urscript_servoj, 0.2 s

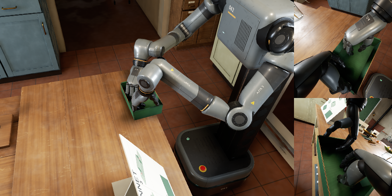R joints 19 30 -35 110 42 -67 1, 521 -48 18, -6 8 -100, 67 74 2, 19, tips 17 29 123, 25 67 125, 6 62 124, -14 67 121. L joints 28 18 -29 101 42 -101 28, 504 57 49, -53 -4 -85, -79 38 48, 51, tips 16 -10 124, 26 -77 125, 6 -78 124, -16 -81 122. Torso joints 650. Base. Camera 733 748 799, -22 -68 -70, -96 28 3
servoj([0.3314, 0.5245, -0.6189, 1.9254, 0.7311, -1.1695, 0.0196]) # right
rq_move(205) # right
set_thumb([0.017, 0.029, 0.123]) # right
set_index([0.025, 0.067, 0.125]) # right
set_middle([0.006, 0.062, 0.124]) # right
set_ring([-0.014, 0.067, 0.121]) # right
servoj([0.4936, 0.3217, -0.4980, 1.7643, 0.7305, -1.7644, 0.4900]) # left
rq_move(120) # left
set_thumb([0.016, -0.010, 0.124]) # left
set_index([0.026, -0.077, 0.125]) # left
set_middle([0.006, -0.078, 0.124]) # left
set_ring([-0.016, -0.081, 0.122]) # left
set_torso([0.650])
set_base([0.000, 0.000, 0.0000])

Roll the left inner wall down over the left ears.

servoj([0.3224, 0.5233, -0.6260, 1.8879, 0.7405, -1.1629, 0.0074]) # right
rq_move(175) # right
set_thumb([0.016, 0.020, 0.124]) # right
set_middle([0.006, 0.068, 0.127]) # right
set_ring([-0.014, 0.068, 0.122]) # right
servoj([0.4917, 0.3269, -0.4933, 1.7607, 0.7099, -1.7721, 0.5157]) # left
rq_move(163) # left
set_thumb([0.017, -0.016, 0.123]) # left
set_index([0.026, -0.076, 0.125]) # left
set_ring([-0.015, -0.075, 0.121]) # left
set_torso([0.649])
set_base([0.000, 0.000, 0.0008])
